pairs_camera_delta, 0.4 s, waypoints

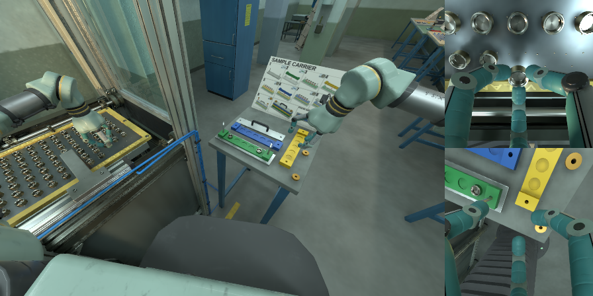R 289 -33 538, -15 49 86, 67 69 -28, 48, tips 0 -47 147, 21 12 147, -21 12 147. L -488 -21 625, 1 68 73, 12 -73 67, 20, tips 0 18 146, 16 -10 146, -16 -9 146. Base. Head 8 47. Camera 533, 0 -68 -73

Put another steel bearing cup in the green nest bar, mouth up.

R: position x=+0 y=+0 z=+0 rotation rx=+0.1 ry=+0.0 rz=+0.0 grip=-1 index index_x=+0 index_y=+0 index_z=-1 middle middle_x=+0 middle_y=+1 middle_z=+0 | L: position x=+121 y=-7 z=-83 rotation rx=-0.1 ry=+4.6 rz=+5.0 grip=-15 thumb thumb_x=+0 thumb_y=-5 thumb_z=-2 index index_x=-7 index_y=+4 index_z=-3 middle middle_x=+6 middle_y=+3 middle_z=-3 | base forward=+0 left=+0 turn_left=+0.0 | head pan=-0.1 tilt=+0.0
